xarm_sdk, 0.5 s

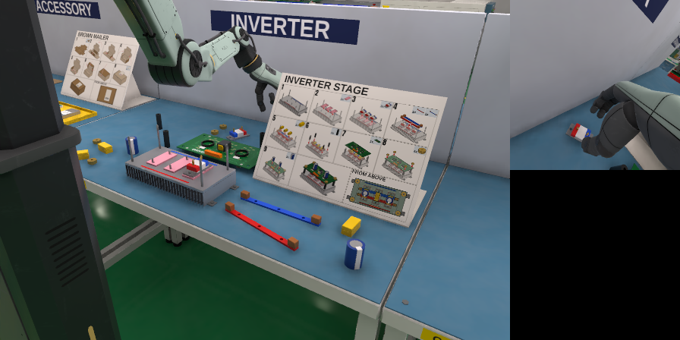R 749 62 107, 17 11 -98, 50 -87 -1, 54, tips 19 20 148, 31 93 150, 8 93 150, -13 48 79. Base. Camera -322 -559 517, 74 48 -46, 55 -84 0
arm.set_servo_cartesian([749.1, 61.9, 106.6, -179.6, -11.8, 29.6])
arm.set_gripper_position(397)
arm.move_thumb(19.5, 19.6, 148.5)
arm.move_index(30.9, 92.5, 149.9)
arm.move_middle(8.2, 92.5, 149.8)
arm.move_ring(-13.3, 48.3, 79.3)
base.move(0.0, 0.0, 0.0)

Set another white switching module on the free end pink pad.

arm.set_servo_cartesian([746.2, 62.9, 109.4, -179.7, -12.0, 29.7])
arm.set_gripper_position(398)
arm.move_middle(8.2, 92.9, 149.7)
arm.move_ring(-13.3, 48.4, 78.7)
base.move(13.5, -0.1, -0.6)
